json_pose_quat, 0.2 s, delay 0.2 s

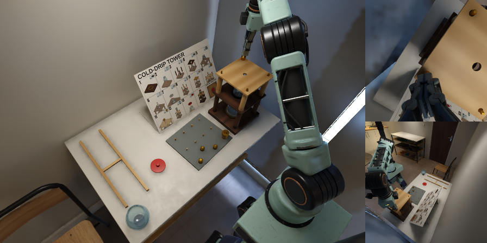R 520 -362 312, 0 0 -100, -75 66 0, 0. Base. Camera 79 401 914, 45 -41 -80, -67 -75 1
{"arm": {"position": [0.520, -0.362, 0.312], "rotation": [0.001, -0.412, 0.911, -0.001], "gripper": 0.000}, "base": [0.000, 0.000, 0.000]}

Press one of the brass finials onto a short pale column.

{"arm": {"position": [0.519, -0.361, 0.303], "rotation": [0.002, -0.413, 0.911, -0.002]}, "base": [0.000, 0.000, -0.001]}
